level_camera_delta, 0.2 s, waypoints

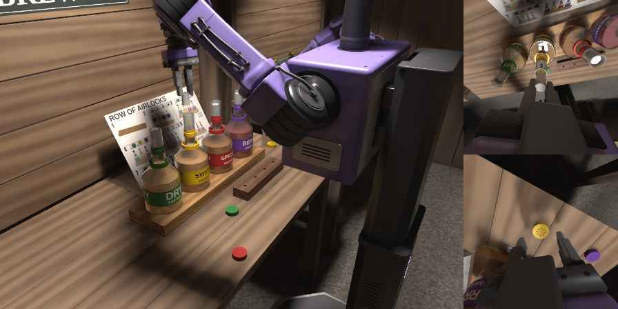R 166 611 1351, -1 100 0, 100 1 3, 62. L -144 312 1005, 9 98 -17, 87 0 49, 22. Base. Camera 671, -1 46 89, 100 1 0

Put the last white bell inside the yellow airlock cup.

R500500500 L499503501500500500490 B500500500
